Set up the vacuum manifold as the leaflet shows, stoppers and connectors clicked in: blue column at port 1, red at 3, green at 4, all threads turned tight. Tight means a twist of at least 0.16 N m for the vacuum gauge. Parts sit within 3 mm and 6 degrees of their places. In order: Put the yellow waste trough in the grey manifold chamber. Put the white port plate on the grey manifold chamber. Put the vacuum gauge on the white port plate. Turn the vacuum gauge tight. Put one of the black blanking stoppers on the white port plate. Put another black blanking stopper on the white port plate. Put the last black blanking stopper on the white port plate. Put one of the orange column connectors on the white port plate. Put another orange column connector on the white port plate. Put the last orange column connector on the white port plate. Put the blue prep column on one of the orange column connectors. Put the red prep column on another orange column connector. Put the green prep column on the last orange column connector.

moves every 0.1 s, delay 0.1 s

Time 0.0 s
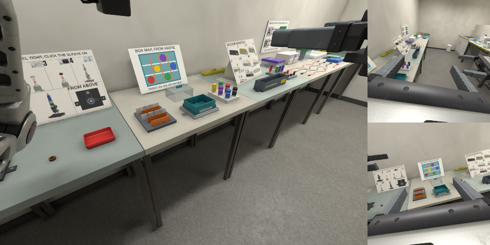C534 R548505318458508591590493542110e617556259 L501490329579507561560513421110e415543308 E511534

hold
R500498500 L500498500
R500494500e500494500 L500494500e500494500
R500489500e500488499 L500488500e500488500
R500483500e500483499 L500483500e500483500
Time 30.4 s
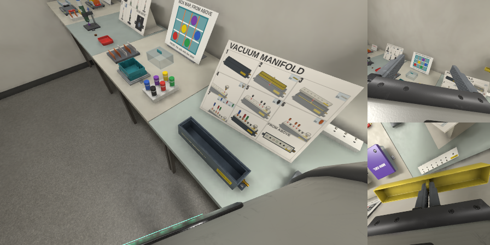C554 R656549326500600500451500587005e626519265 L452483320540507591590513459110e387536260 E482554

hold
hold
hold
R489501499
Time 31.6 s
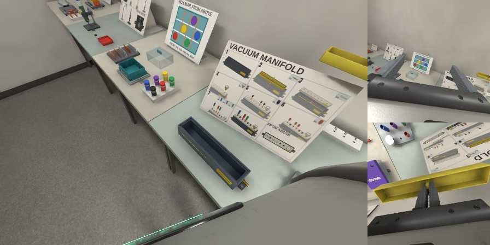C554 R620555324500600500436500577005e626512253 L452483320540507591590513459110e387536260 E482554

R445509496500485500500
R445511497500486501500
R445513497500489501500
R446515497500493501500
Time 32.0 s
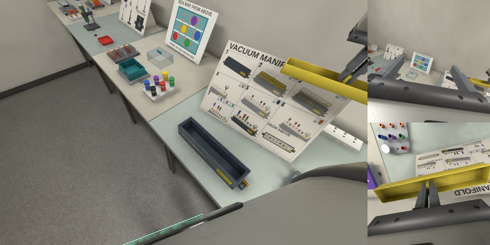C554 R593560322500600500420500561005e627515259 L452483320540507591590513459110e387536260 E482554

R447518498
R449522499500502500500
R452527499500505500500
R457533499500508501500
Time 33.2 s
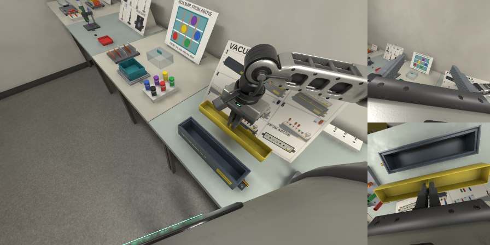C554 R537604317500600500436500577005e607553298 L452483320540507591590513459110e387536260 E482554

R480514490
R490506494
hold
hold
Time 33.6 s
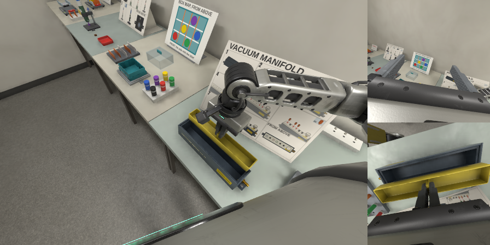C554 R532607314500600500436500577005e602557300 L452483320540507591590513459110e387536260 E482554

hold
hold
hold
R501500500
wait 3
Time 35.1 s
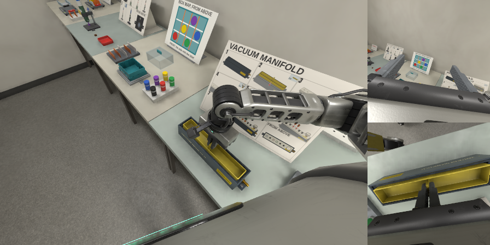C554 R526620310500600500437499577005e598564299 L452483320540507591590513459110e387536260 E482554

R500518500
R500513500
R500507500
hold
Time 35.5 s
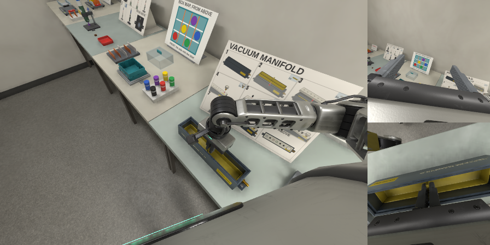C554 R526627310500600500436500577005e597567298 L452483320540507591590513459110e387536260 E482554

hold
R500501500500500500517
hold
R500500500
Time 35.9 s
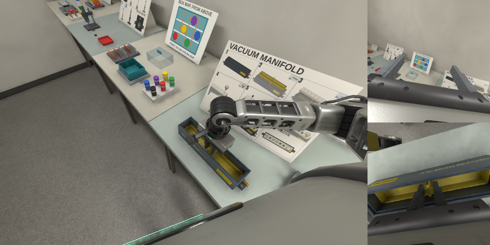C554 R527628310500600500436500577022e597567298 L452483320540507591590513459110e387536260 E482554

hold
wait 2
R500489500
R500478500
R500470500
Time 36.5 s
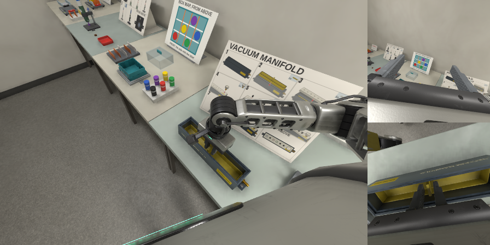C554 R527624310500600500436500577022e598565299 L452483320540507591590513459110e387536260 E482554

R501466502
R507464508500502500500
R513464517500504501500
R519463525500507501500
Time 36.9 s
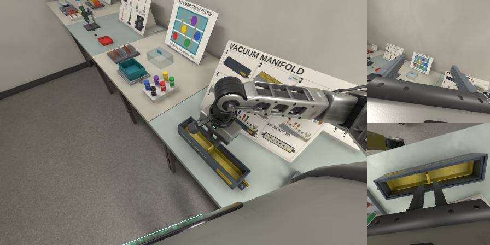C554 R528609312500600501438499578022e601558301 L452483320540507591590513459110e387536260 E482554

R523463530499509501500
R525464533499510501500
R526465534499511501503
R527465535500512501500
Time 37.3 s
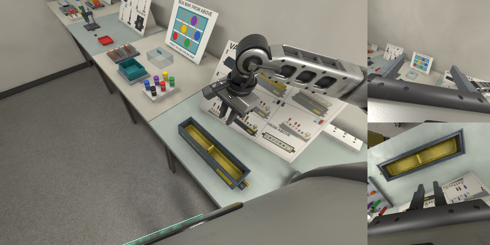C554 R539593325498600500449499586023e607549299 L452483320540507591590513459110e387536260 E482554

R527466535500513501505
R527467535500514501500
R528467535500514501505
R531468534500514501500
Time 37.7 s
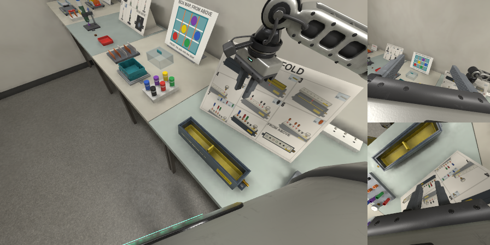C554 R549580339496600500465499594030e609544299 L452483320540507591590513459110e387536260 E482554

R533470532500515501505
R537472530500515502500e503482501
R540474528500515502507e504482499
R544477525501516501500
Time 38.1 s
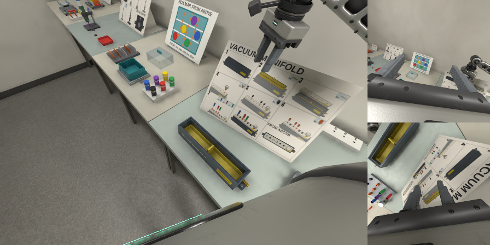C554 R564567353493600500486499599040e609538300 L452483320540507591590513459110e387536260 E482554

R547482521501516501507
R551488515501515501500
R554494509501515501507
R555501502501515501500
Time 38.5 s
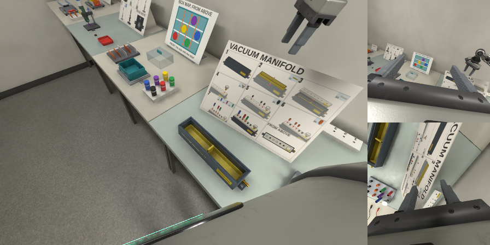C554 R584559362491600503510498599054e611533298 L452483320540507591590513459110e387536260 E482554

R555507497501515501507
R553514494501515501500
R550520491501514501507
R547526489501514501500
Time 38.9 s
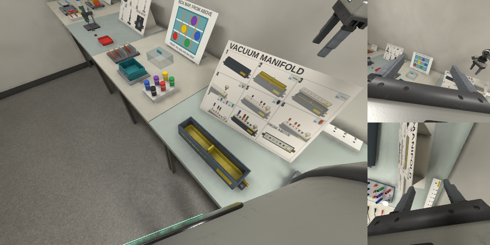C554 R608561361490599506533498595068e617532290 L452483320540507591590513459110e387536260 E482554

R544531487501514501505
R539535485501513501500
R536538483501512501500
R532541482501512501500
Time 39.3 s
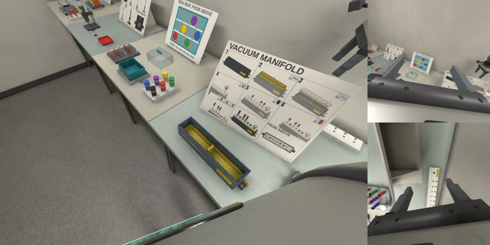C554 R629577354490599510553497585080e624527277 L452483320540507591590513459110e387536260 E482554

R529543481501512501500
R527545481501511501500
R527545482501510501500
R526545483501509500500
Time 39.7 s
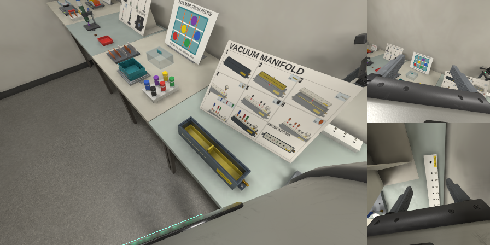C554 R640593347490599513566497575080e625525273 L452483320540507591590513459110e387536260 E482554

R523543485501507500500
R516534489501504500500
R509524494
R504512497
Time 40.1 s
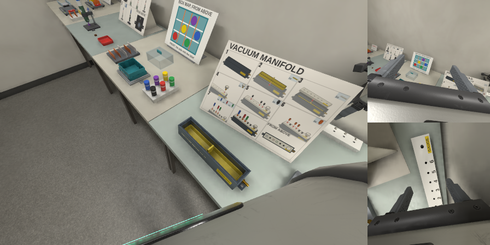C554 R650612340491598515573496568080e624528275 L452483320540507591590513459110e387536260 E482554

hold
hold
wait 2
R499500500
hold
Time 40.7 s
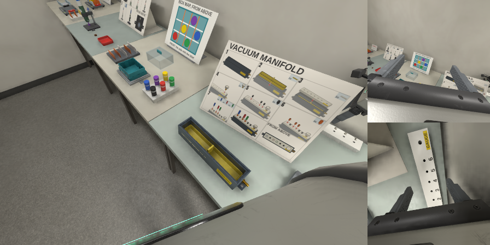C554 R651614340491598515573496568080e624528275 L452483320540507591590513459110e387536260 E482554

hold
hold
R500511501
R499522501
R499532501
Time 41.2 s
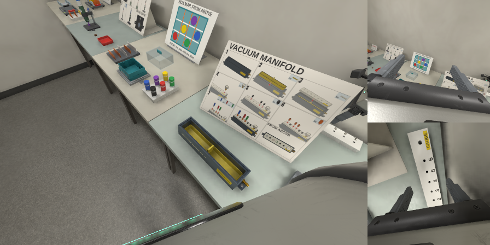C554 R651617340491598515573496568080e624531277 L452483320540507591590513459110e387536260 E482554

R500536501500500500492
R499532501
R499522501
R500510500
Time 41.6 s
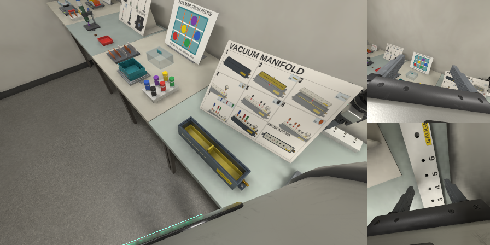C554 R650630340491598515573497568072e621538281 L452483320540507591590513459110e387536260 E482554

hold
R500500500
R500500500500500500460
R500500500500500500460
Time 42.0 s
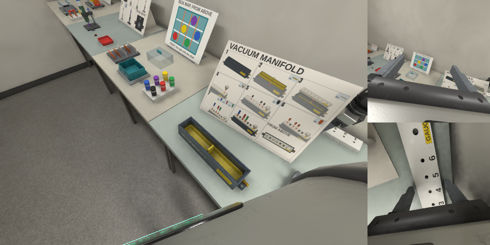C554 R650633340491598515573496568060e621540282 L452483320540507591590513459110e387536260 E482554

R500500500500500500460
R500500500500500500490
R500500500500500500490
R500500500500500500490
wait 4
R500489500
R499477501
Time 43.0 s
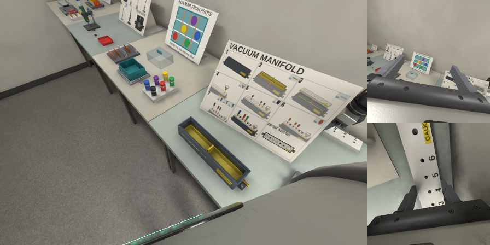C554 R650633340491598515573496568057e621540282 L452483320540507591590513459110e387536260 E482554

R492467508
R482463515
R475462521
R470462525
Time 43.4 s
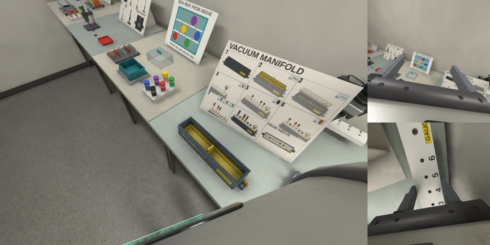C554 R646621344491598515573496568057e623533278 L452483320540507591590513459110e387536260 E482554

R468462527
R467463527
R466465528
R466465528
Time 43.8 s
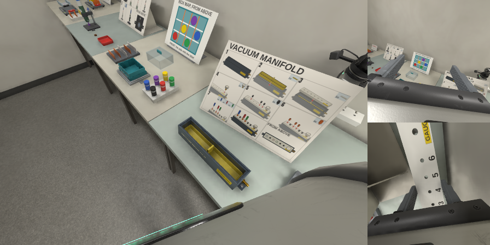C554 R631603356491599515573496568057e622532280 L452483320540507591590513459110e387536260 E482554

R466465528
R466465528e489503522
R465465528
R464465527
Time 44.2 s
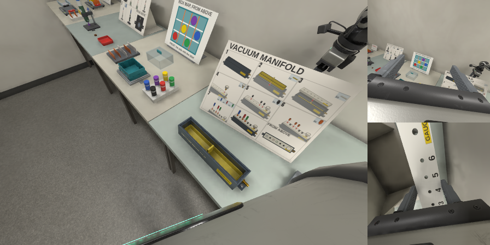C554 R617588369491599515573496568057e617533290 L452483320540507591590513459110e387536260 E482554

R463466525
R463466523
R461466520501498500500
R460467516501495500500
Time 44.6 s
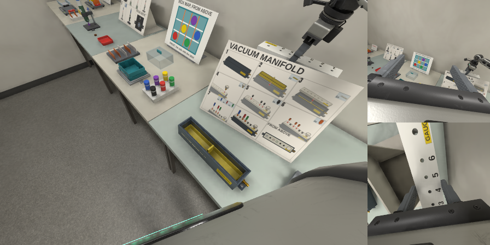C554 R601574379491599515573496568057e608532302 L452483320540507591590513459110e387536260 E482554

R461471511500489500500
R463475505500484500500
R464478499500482500500
R464480494500481501500
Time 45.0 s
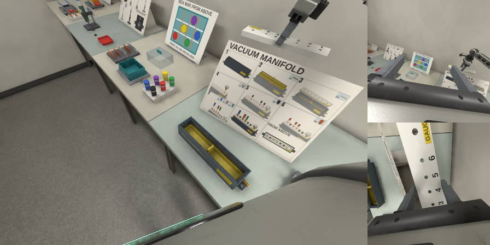C554 R586563383489599513562496578057e602530308 L452483320540507591590513459110e387536260 E482554

R465484488500481501500
R467488483500481500500
R470492478500481500500
R472495473500481500500
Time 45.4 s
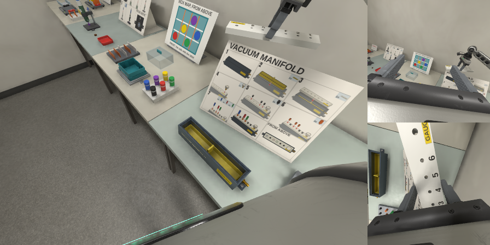C554 R569556378485598509534496594057e600529309 L452483320540507591590513459110e387536260 E482554

R475498471500482500500
R478500470500482501500
R481502470499481501500
R482503470499481500500
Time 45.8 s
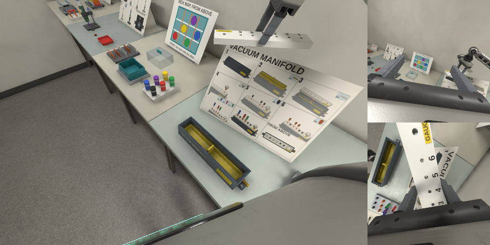C554 R558556365483598505506496600057e603531306 L452483320540507591590513459110e387536260 E482554

R483504471500481500500
R484505473500481500500
R485506474500481500500
R486506475500481500500
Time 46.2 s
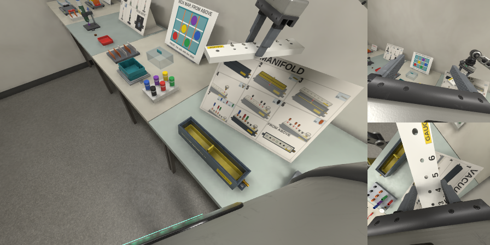C554 R551558353483599500477496597057e606532304 L452483320540507591590513459110e387536260 E482554

R487506477499482501500
R488507478499482500500
R489508478500481500500
R489509479500481500500
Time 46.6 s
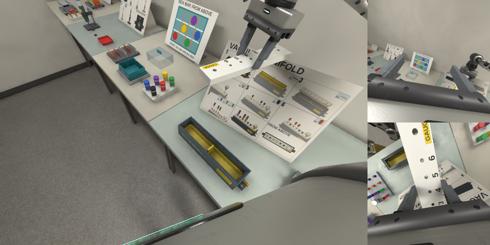C554 R545562343484598494450497587057e607534303 L452483320540507591590513459110e387536260 E482554

R490509480500481500500
R490509481500481500500
R491510481500481500500
R492510482499482500500
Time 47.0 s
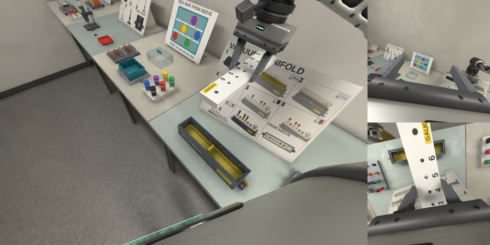C554 R541566334486599490427496569057e606535303 L452483320540507591590513459110e387536260 E482554

R493511483500482500500
R493511483500481500500e499501501
R493511483500481500500
R493512484500482500500
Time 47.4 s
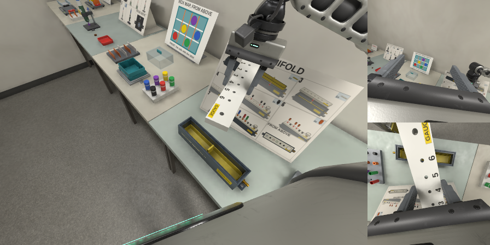C554 R538571327489599486411497545057e606536304 L452483320540507591590513459110e387536260 E482554

R493513484499482500500
R494513484499481501500
R494514484500481501500
R494515484500481500500
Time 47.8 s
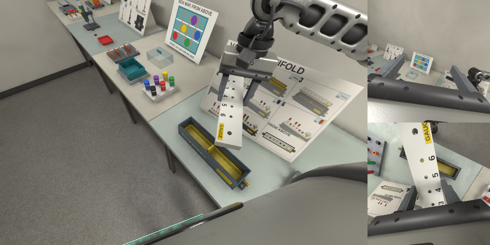C554 R535578320493598483402496518057e605539304 L452483320540507591590513459110e387536260 E482554

R495516485500481499500
R495517485500482500500
R495517484500482500500
R495518484500481500500
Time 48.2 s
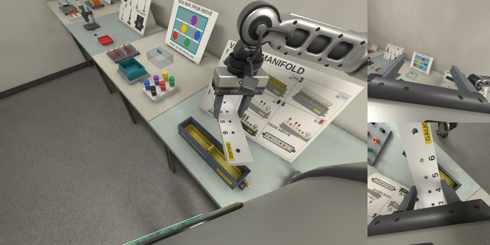C554 R533585313498598483401496490057e602543306 L452483320540507591590513459110e387536260 E482554

R494520483500481500500
R493521483499481500500
R493523482499482500500
R493525482500482500500
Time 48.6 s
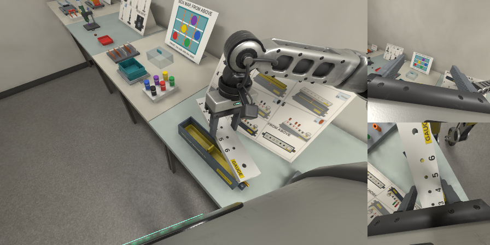C554 R530595306503598482408496461057e599548307 L452483320540507591590513459110e387536260 E482554

R492528482500482500500
R492528485500484500500
R494523493500489500500
R497516501500494500500
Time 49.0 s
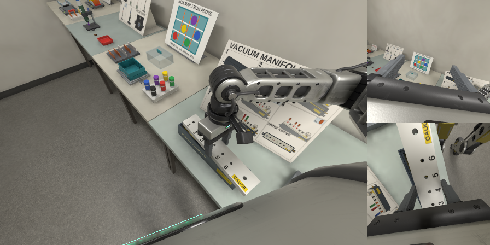C554 R526607299508598484421496439057e594555308 L452483320540507591590513459110e387536260 E482554

R499508503
hold
hold
R500498500500500500500
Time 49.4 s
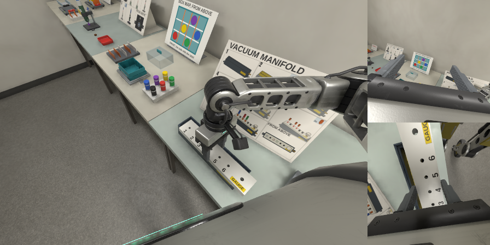C554 R526611300508598484423496437057e594556308 L452483320540507591590513459110e387536260 E482554

hold
hold
R500500507
R500502515500500501500
R501503521499500501500
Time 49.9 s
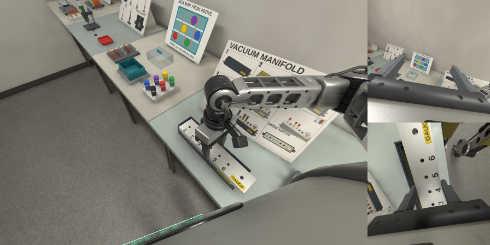C554 R526611303508598484423496437057e594555308 L452483320540507591590513459110e387536260 E482554

R501504523499500501500
R501507517500500501500
R500509508
R500508502
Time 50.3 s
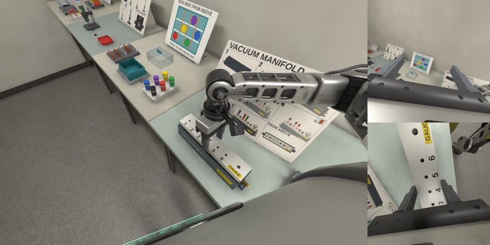C554 R527615310507598483423494437057e594555308 L452483320540507591590513459110e387536260 E482554

R500507500
R500506500
R500504500
hold
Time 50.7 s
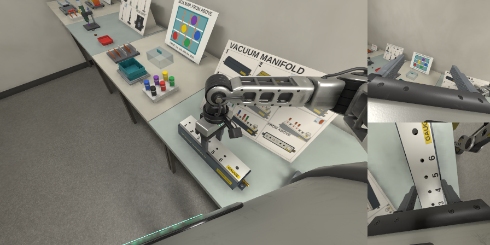C554 R527618310507598483423495437057e594556307 L452483320540507591590513459110e387536260 E482554

R500500500
hold
hold
R500501500500500501515
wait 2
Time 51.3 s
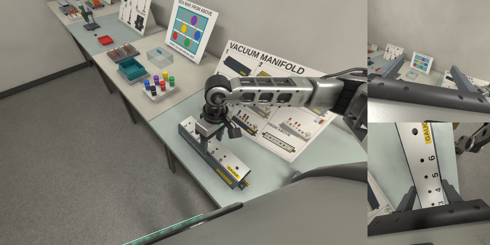C554 R527618310507598483423494437072e594557307 L452483320540507591590513459110e387536260 E482554

hold
hold
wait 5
R500485499
R500471500
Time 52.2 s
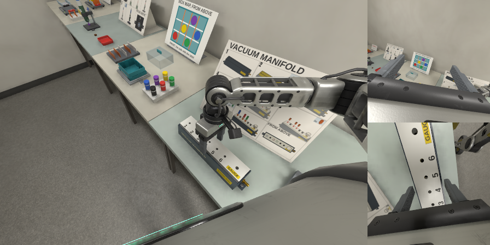C554 R527617310506598483423494437072e594556307 L452483320540507591590513459110e387536260 E482554

R500469501502500500500e503484505
R500475501504500501500
R499479501508500503500
R499482502510500504500
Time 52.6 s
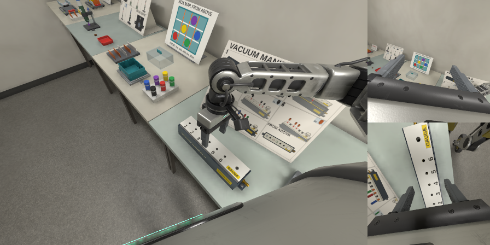C554 R527605310505599488423496436072e595551309 L452483320540507591590513459110e387536260 E482554

R499486502509500504500
R499490502506500503500
R499495502503500501500
R500498501
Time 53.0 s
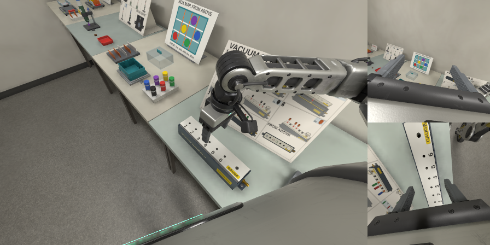C554 R526600311500600500423500436072e598548308 L452483320540507591590513459110e387536260 E482554

hold
hold
hold
B499500495
B497500486
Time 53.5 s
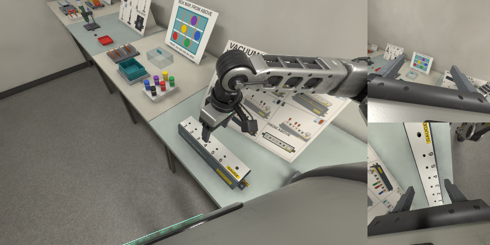C554 R526599311500600500423500436072e598548308 L452483320540507591590513459110e387536260 E482554

B494500476
R501500499 B492500466
L501500500 B490500456
L501500500 B488501448
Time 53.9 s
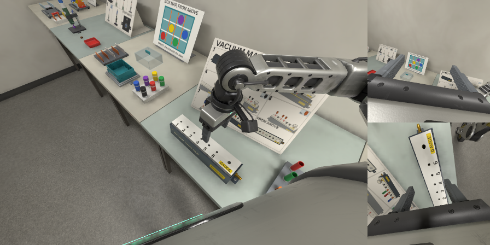C554 R526599311500600500423500436072e596548310 L452483320540507591590513459110e387536259 E482554

B487501441
L501499499 B486501434
R501500500 B484501429
B483501425
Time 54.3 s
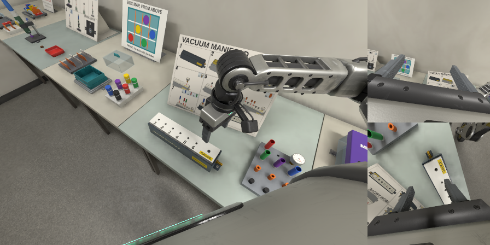C554 R526599311500600500423500436072e598548307 L453483320540507591590513459110e388536260 E482554

B482501422
R500500500500501500500 L500500500 B482501420
B482502420
B482502422
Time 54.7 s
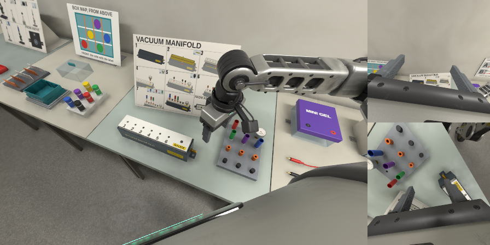C554 R526599311500600500422500437072e598548307 L453483320540507591590513459110e387536260 E482554

B483501424
B484501427
R500500500 B485501432
B486501439
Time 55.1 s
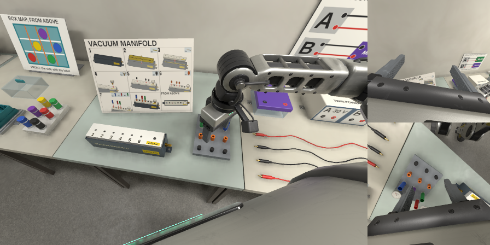C554 R526599311500600500422500437072e598548307 L453483320540507591590513459110e387536260 E482554

L499500499 B488501446
R499500500 B490500453
B492500462
L499500500 B493500472
